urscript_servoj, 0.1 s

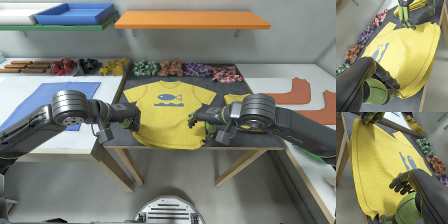R joints 54 54 -54 137 -119 74 -151, 372 -113 55, 3 2 -100, 70 71 3, 58, tips 14 10 125, 21 83 126, 4 83 125, -12 84 122, -28 86 109. L joints 46 55 -41 139 63 -77 26, 368 128 72, 5 -5 -100, -71 70 -8, 0, tips 13 -40 125, 22 -48 125, 2 -49 125, -12 -47 122, -27 -49 109. Torso joints 326. Base. Camera 99 1 472, 66 1 -75, 2 -100 0
servoj([0.9494, 0.9391, -0.9400, 2.3842, -2.0734, 1.2961, -2.6400]) # right
rq_move(101) # right
set_thumb([0.014, 0.010, 0.125]) # right
set_index([0.021, 0.083, 0.126]) # right
set_middle([0.004, 0.083, 0.125]) # right
set_ring([-0.012, 0.084, 0.122]) # right
set_little([-0.028, 0.086, 0.109]) # right
servoj([0.8100, 0.9542, -0.7202, 2.4238, 1.1072, -1.3458, 0.4451]) # left
rq_move(255) # left
set_thumb([0.013, -0.040, 0.125]) # left
set_index([0.022, -0.048, 0.125]) # left
set_middle([0.002, -0.049, 0.125]) # left
set_ring([-0.012, -0.047, 0.122]) # left
set_little([-0.027, -0.049, 0.109]) # left
set_torso([0.326])
set_base([0.000, 0.000, 0.0000])

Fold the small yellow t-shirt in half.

servoj([0.9216, 0.9397, -0.9553, 2.3810, -2.1080, 1.2747, -2.6433]) # right
set_thumb([0.015, 0.010, 0.125]) # right
set_little([-0.028, 0.086, 0.110]) # right
set_thumb([0.020, -0.079, 0.104]) # left
set_index([0.019, -0.028, 0.115]) # left
set_middle([0.005, -0.039, 0.120]) # left
set_base([0.000, 0.000, 0.0002])
